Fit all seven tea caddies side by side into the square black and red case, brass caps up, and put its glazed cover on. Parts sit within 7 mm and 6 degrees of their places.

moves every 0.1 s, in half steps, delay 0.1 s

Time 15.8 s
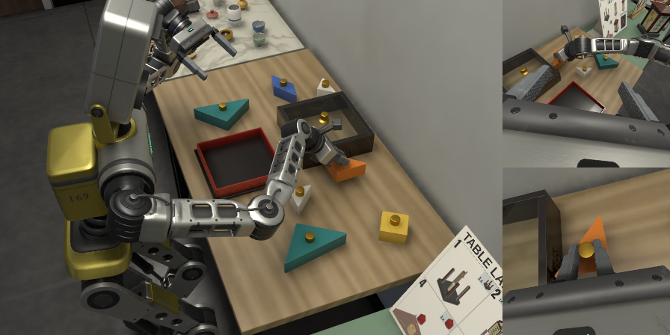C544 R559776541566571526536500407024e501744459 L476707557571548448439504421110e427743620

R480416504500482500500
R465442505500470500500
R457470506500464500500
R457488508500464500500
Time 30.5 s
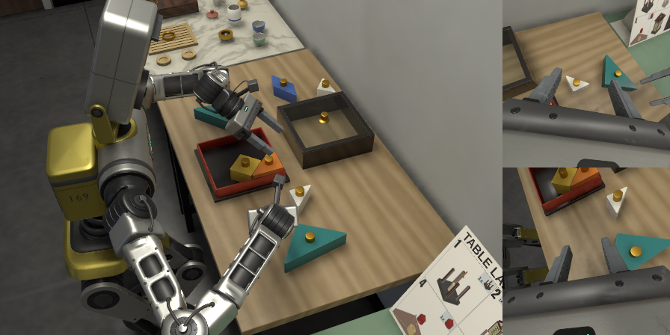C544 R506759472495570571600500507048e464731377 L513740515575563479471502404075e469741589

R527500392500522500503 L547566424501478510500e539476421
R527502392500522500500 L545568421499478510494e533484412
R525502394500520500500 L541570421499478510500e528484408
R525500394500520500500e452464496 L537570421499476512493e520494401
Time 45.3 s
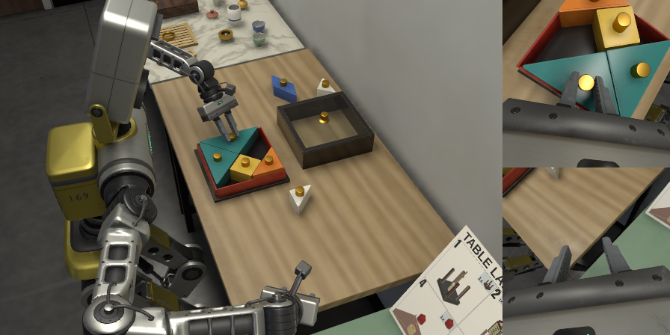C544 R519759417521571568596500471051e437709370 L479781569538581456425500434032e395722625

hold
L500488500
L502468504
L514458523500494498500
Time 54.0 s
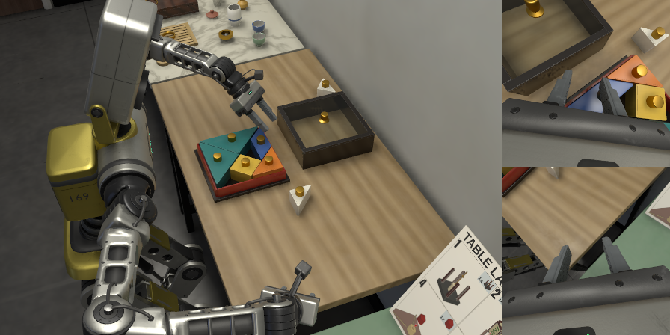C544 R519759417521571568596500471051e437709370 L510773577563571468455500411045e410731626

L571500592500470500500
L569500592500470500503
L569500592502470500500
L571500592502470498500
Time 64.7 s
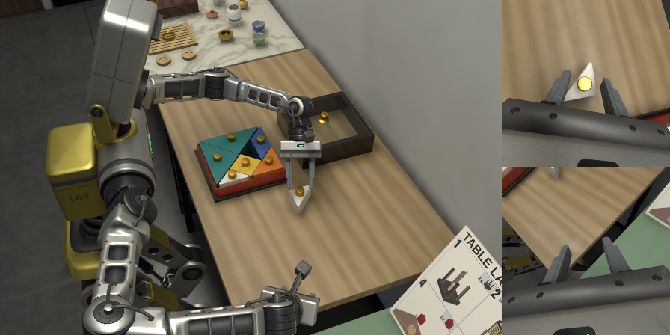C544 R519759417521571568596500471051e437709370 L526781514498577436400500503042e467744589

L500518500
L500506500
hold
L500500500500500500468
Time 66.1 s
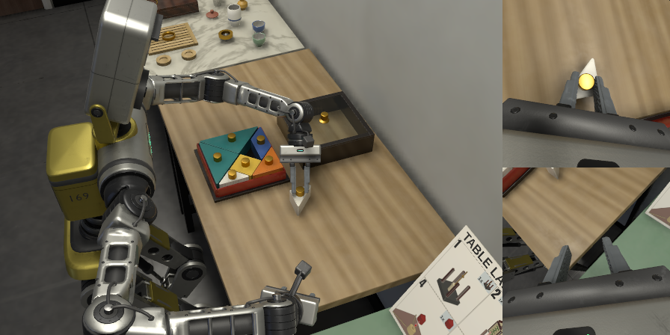C544 R519759417521571568596500471051e437709370 L526784514498577436400500503023e467746588

hold
L500476500
L496450504500498500500
L489422513500492500500
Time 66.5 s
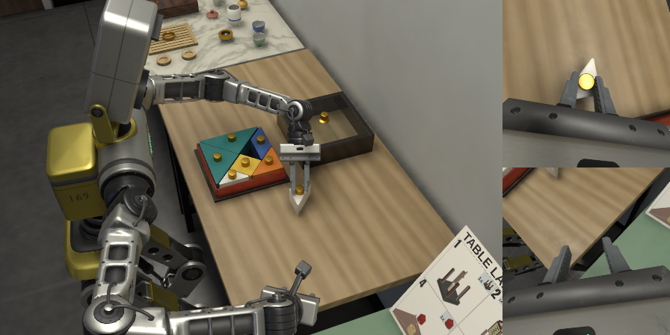C544 R519759417521571568596500471051e437709370 L526781514498577436400500503023e467746589

L480412526500486500500
L468420544500478500500
L455440554500470500500
L449462562498466500500
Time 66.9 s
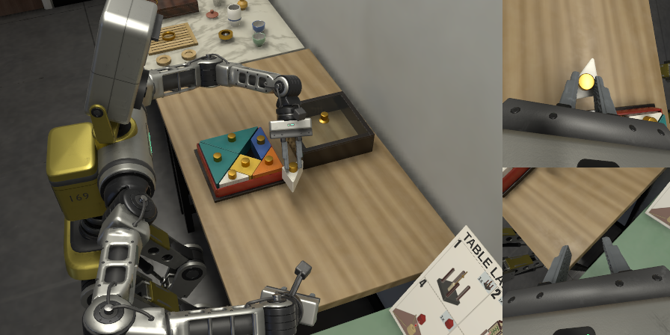C544 R519759417521570568596500471051e437709370 L521764521507577436401500489023e463739598

L448482566500464500500
L448496568500464502500
L446500568500464502500
L446500568500464500500
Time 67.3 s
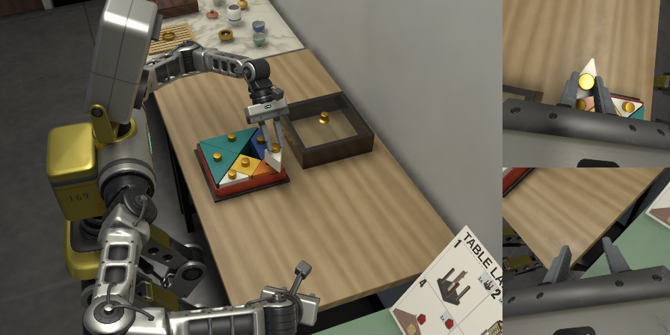C544 R519759417521570568596500471051e437709370 L509760536524577440407500463023e446736613

L446500568500464500500
L448502568500464502500
L450506566500466502500
L459512553500474500500
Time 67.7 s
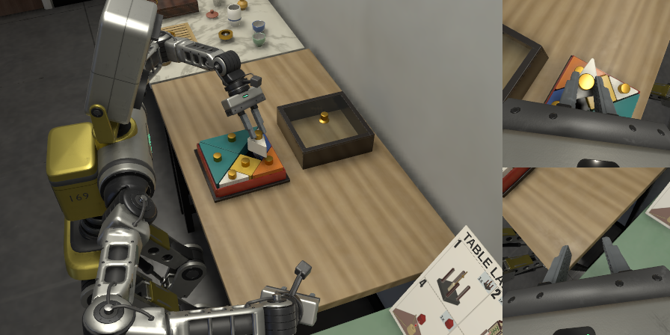C544 R519759417521570568596500471051e437709370 L498761550539577449421500439023e425733623

L471518536500482500500
L485514517
L496506506
L500500500500500500500
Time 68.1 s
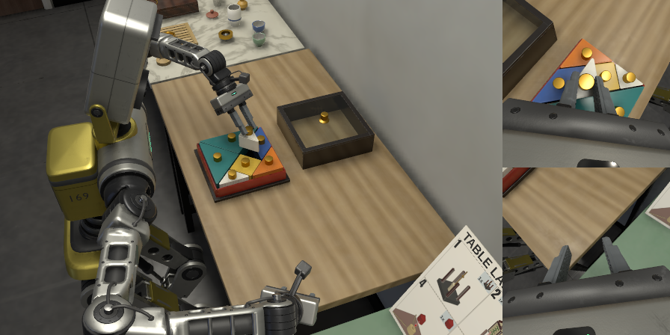C544 R519759417521570568596500471051e437709370 L492763557545577454428500431023e411729626

hold
hold
L502518500
L502536500
L500540500
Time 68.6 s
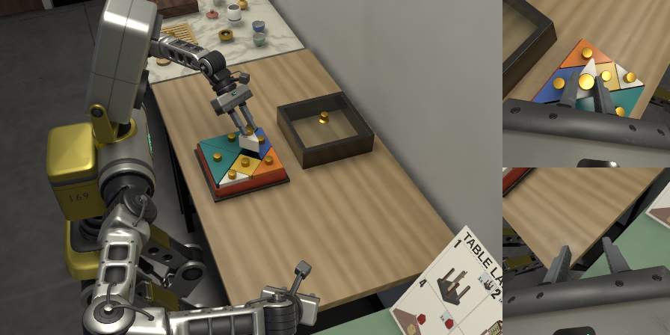C544 R519759417521571568596500471051e437709370 L492765557545577454428500430023e411729626

L500532500
L500530500500498500500
L500532500
L500530500
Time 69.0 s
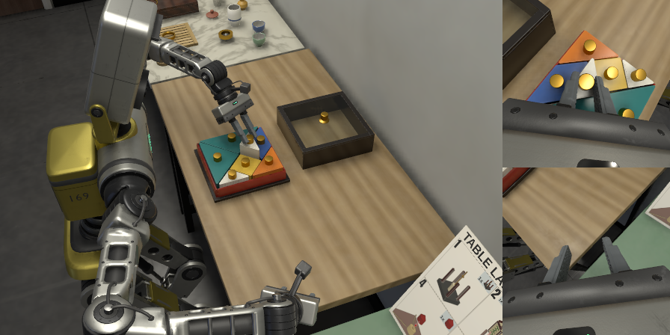C544 R519759417521571568596500471051e437709370 L493773557545577454428500430023e410731626

L498530500
L500528500
L500524500
hold
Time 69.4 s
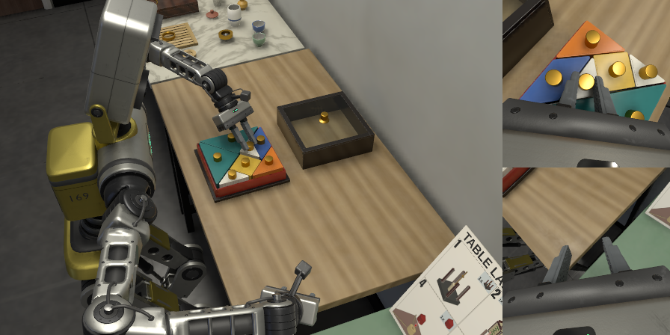C544 R519759417521571568596500471051e437709370 L492779557545577454429500430023e410733625

L500504500
hold
hold
L500502500500500500519
hold
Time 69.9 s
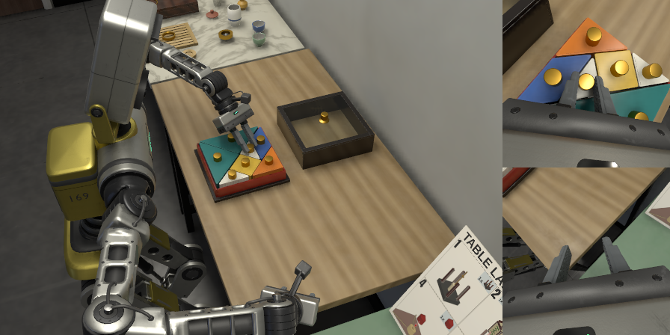C544 R519759417521571568596500471051e437709370 L493780557545576454429500430023e410733625

hold
hold
L504486500
L510462505500502500500e506484502
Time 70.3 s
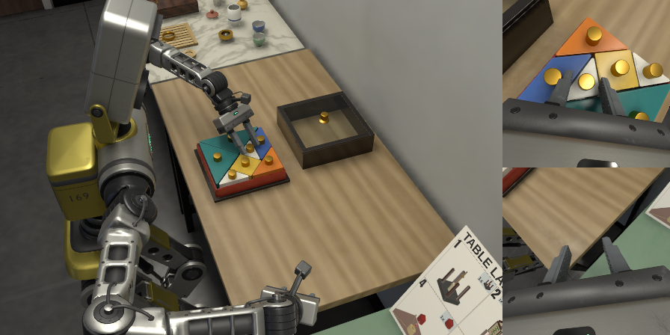C544 R519759417521571568596500471051e437709370 L493781557545576454429500430042e410733625

L527446514500504500500
L556442527500508500500
L579454537500512500503
L591470544500514500500
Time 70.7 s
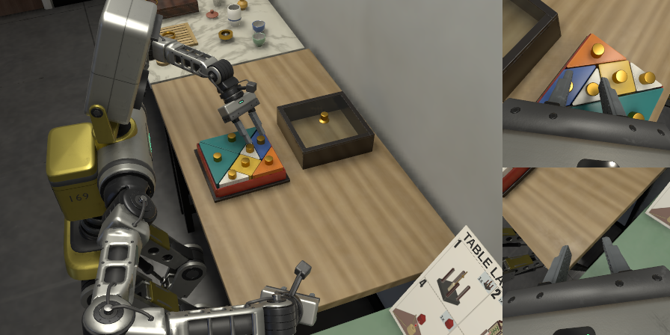C544 R519759417521571568596500471051e437709370 L499771560544576453427500432042e415731625

L595486546500512500504
L596496546500512500500
L598500546500512500500
L598500548502512498500
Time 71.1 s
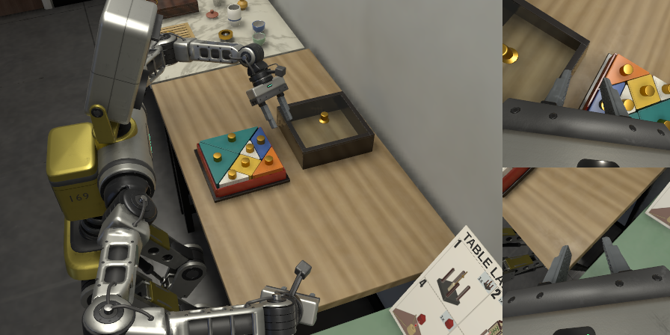C544 R519759417521571568596500471051e437709370 L519767569538576448420499440048e430735621

L594500548502512498503
L587502545502512498500
L579502541502510500500
L567502534502508500500
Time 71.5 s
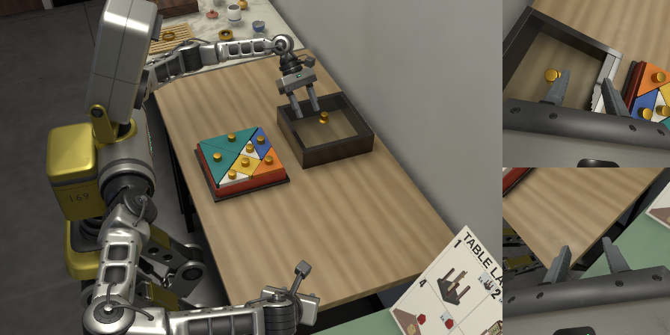C544 R519759417521571568596500471051e437709370 L539767579533576444414500448051e449735612

L552502526502506500500
L529502516
hold
hold
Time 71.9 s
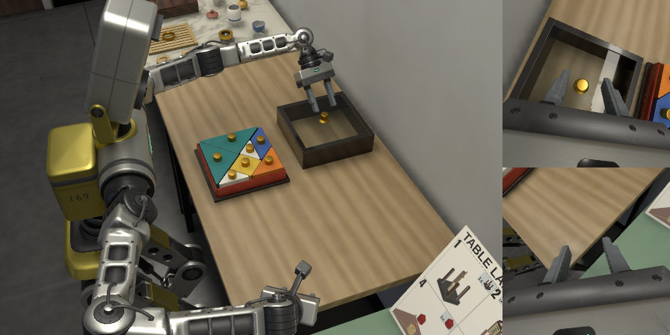C544 R519759417521571568596500471051e437709370 L550767584530576443412499453051e463731600

hold
hold
L500504500500500500497
L500520500500500500497
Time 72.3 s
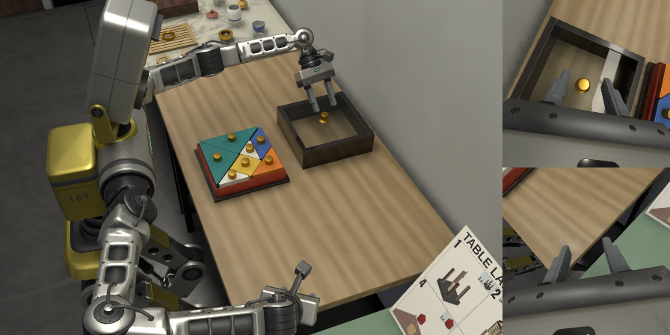C544 R519759417521571568596500471051e437709370 L550767585530577444412500453051e463731600

L500538500500500500493
L500542500
L502532500
L500518500
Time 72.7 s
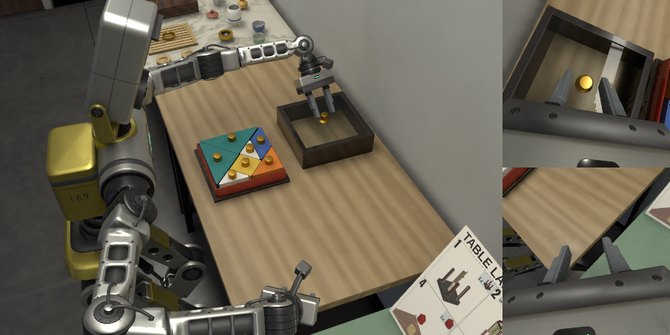C544 R519759417521571568596500471051e437709370 L550774585530577444412500453042e463734600

L500506500
hold
L500500500500498500468
hold
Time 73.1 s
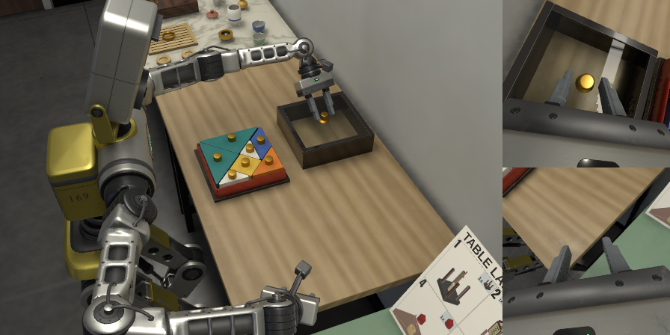C544 R519759417521571568596500471051e437709370 L550776585530577444412500453042e463735599

hold
hold
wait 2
L498472500
L492442497
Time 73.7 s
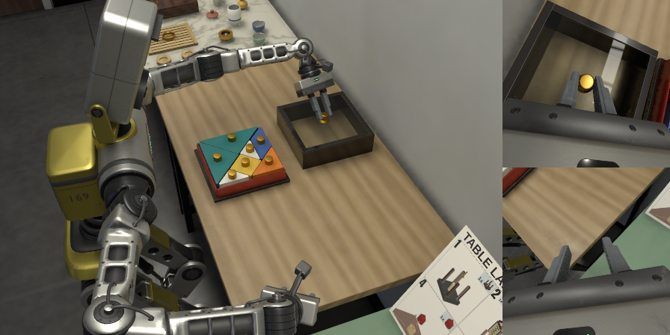C544 R519759417521571568596500471051e437709370 L550776585531577444412500452023e462735600

L479410488
R498500500500502500500 L457402480
L434416470
L413440461
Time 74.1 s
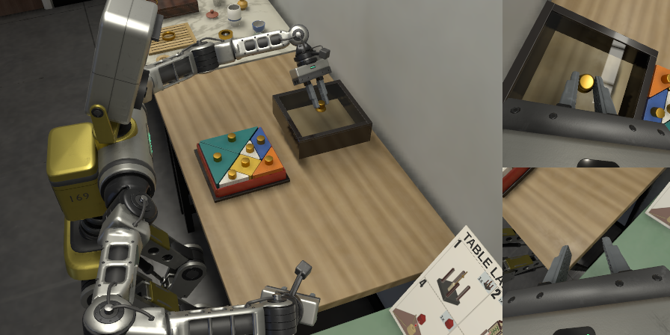C544 R520759417521571568595500470051e437709370 L545760582531577444413500452023e457730606

L402466454
L398482451498500500500e413498551
L394494449
L394498451
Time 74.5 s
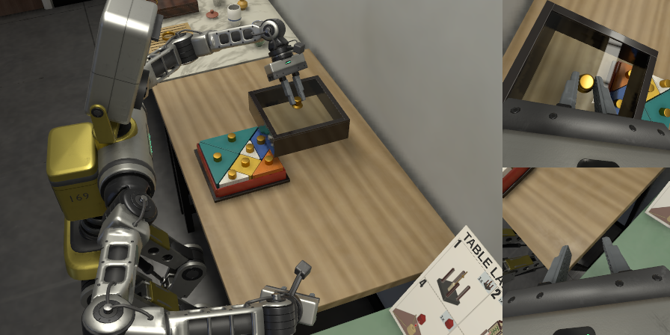C544 R519759417521571568595500470051e437709370 L525752573531577445413500451023e440730618

L396498451498500500500
L396498451
L396498451
L402500454500500500500
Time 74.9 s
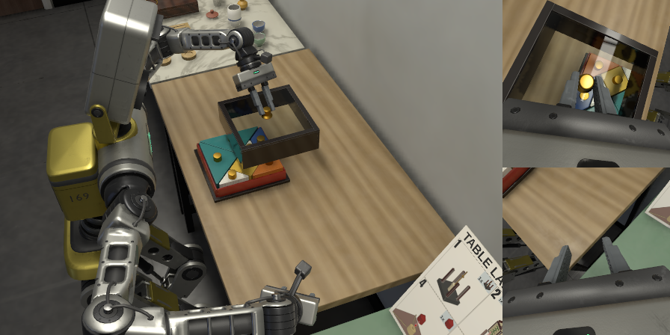C544 R519759417521571568595500470051e437709370 L503752562532577445413500450023e423729624

L421510461
L444516473
L471512488
hold
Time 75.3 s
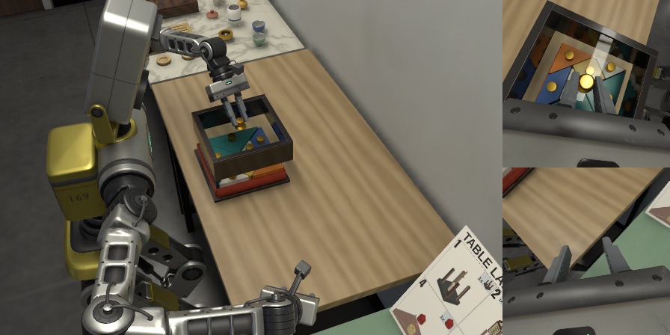C544 R519759417521571568595500470051e437709370 L485754554532577445413500450023e411726626

hold
hold
hold
L500516498
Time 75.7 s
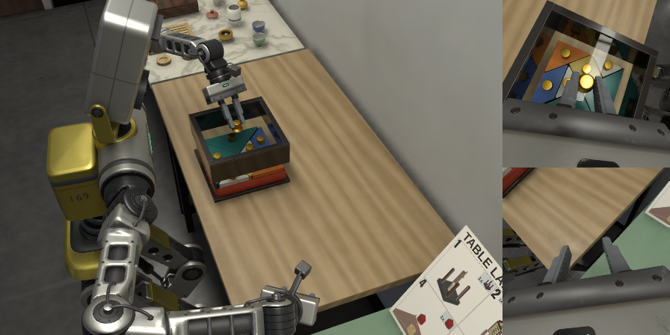C544 R519759417521571567595500470051e437709370 L484755553532577445413500450023e410726626

L500532498
L500536500
L500530502
L500528502
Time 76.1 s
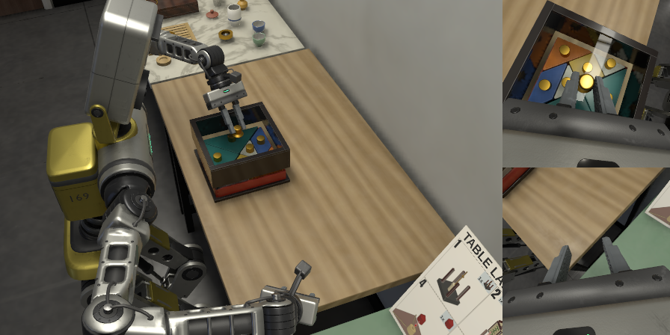C544 R519759417522571567595500470051e437709370 L484761553532577445413500450023e409727626

L498530502
L500530500
L500528500
L500524500
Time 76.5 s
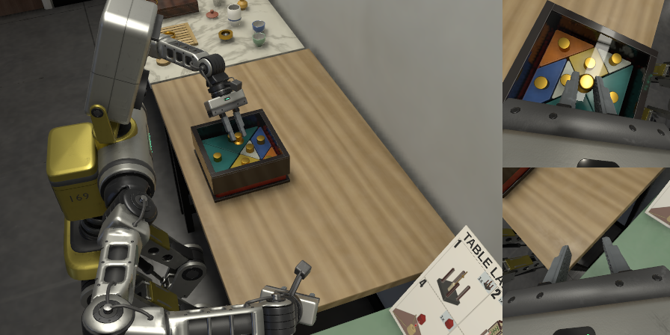C544 R519759417522571567595500470051e437709370 L485768553532577445413500450023e408729626

L498520500
L498510500
hold
hold
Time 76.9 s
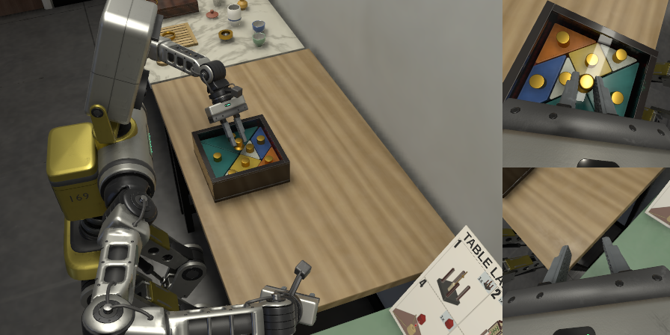C544 R519759417522571567595500470051e437709370 L484772553532577444413500450023e408730626

L500502500500500500519
hold
hold
hold
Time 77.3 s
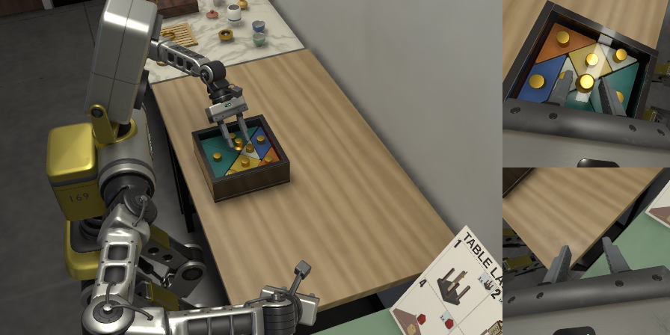C544 R519759417522571567595500470051e437709370 L485772553532577444413500450042e408730626

L500484500500500500507
L500458502
L492438521500500500503
L482432553
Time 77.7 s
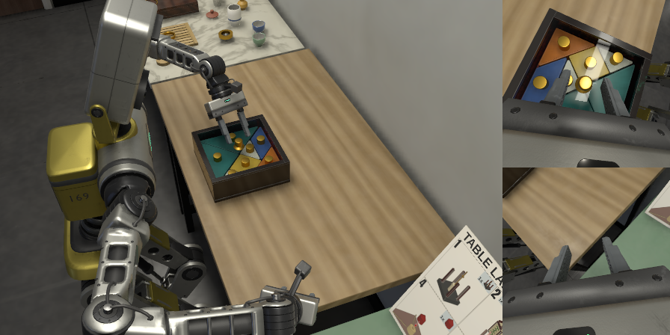C544 R519759417522571567595500470051e437709370 L484766554532577444413500450052e408729626

L471436578
L466444590
L469454584
L477466564
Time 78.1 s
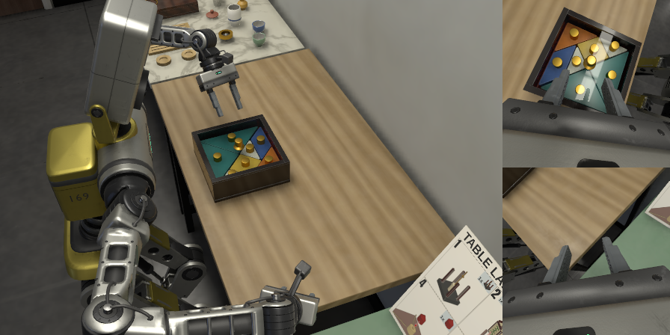C544 R519759417522571568595500470051e437709370 L478753571532577444413500450052e395721625

L487480539
hold
L500500502
hold
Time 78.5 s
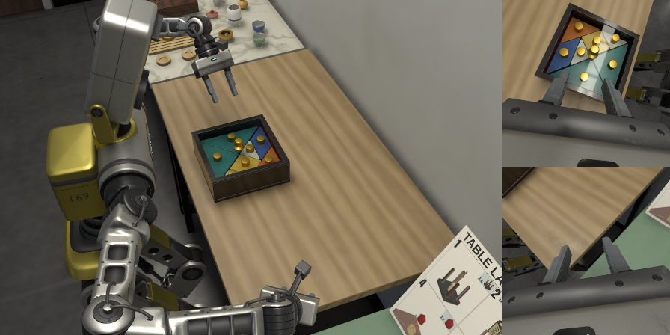C544 R519759417522571568595500470051e437709370 L476750577532577444413500450052e388717624

hold
L500500500
hold
hold
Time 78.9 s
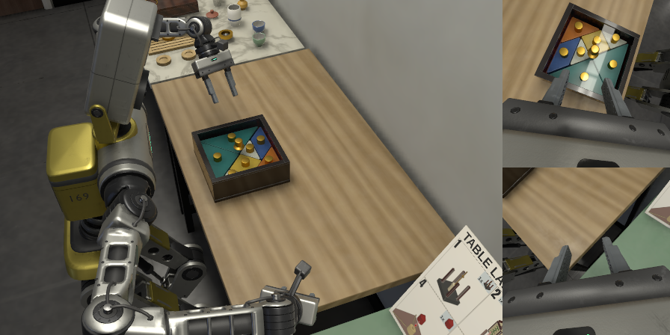C544 R519759417522571567595500470051e437709370 L475750577532577444413500450052e388717624

hold
hold
hold
hold
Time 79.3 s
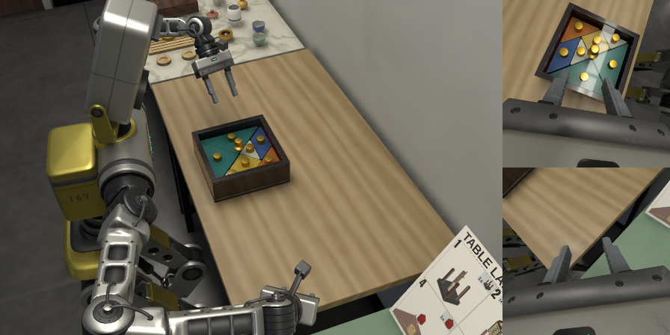C544 R519759417522571567595500470051e437709370 L476750577532577444413500450052e388717624

done
